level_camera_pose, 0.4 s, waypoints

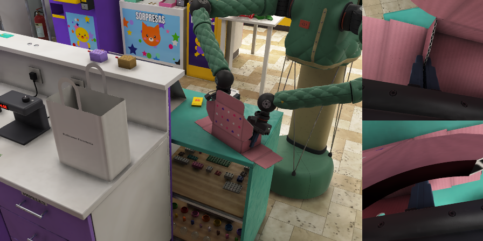R 199 924 1518, -1 100 0, -61 0 79, 0. L 321 968 1350, -30 93 -23, -61 0 79, 2. Base. Camera 996, 0 53 85, 100 0 0
R550731630499600500439500579000 L580742588470593477439500579002 B500500500

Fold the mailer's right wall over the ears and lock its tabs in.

R540725644495599487438507578000 L580742588469593479439497579000
